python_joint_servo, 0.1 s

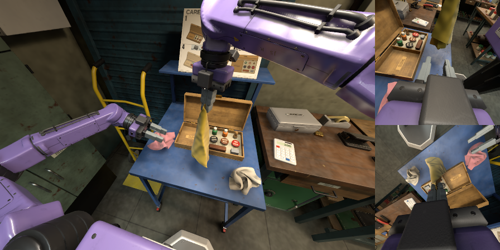R joints 143 -3 61 61 14 -120 -66, 455 52 1183, -5 2 -100, 34 94 0, 5. L joints 121 86 55 113 -1 -73 -63, 439 222 1014, 5 -93 -36, -100 -5 0, 33. Torso joints 691. Base. Camera 129 23 1412, 69 20 -69, 27 -96 0
right.servo_j([2.504, -0.054, 1.067, 1.058, 0.241, -2.096, -1.152])
right.gripper.move(0.005)
left.servo_j([2.113, 1.505, 0.962, 1.965, -0.020, -1.272, -1.102])
left.gripper.move(0.033)
torso.move(0.691)
base.move(0.000, 0.000, 0.000)

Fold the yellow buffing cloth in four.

right.servo_j([2.479, -0.043, 1.114, 1.058, 0.201, -2.118, -1.298])
right.gripper.move(0.000)
left.servo_j([2.104, 1.470, 0.960, 1.962, 0.007, -1.262, -1.130])
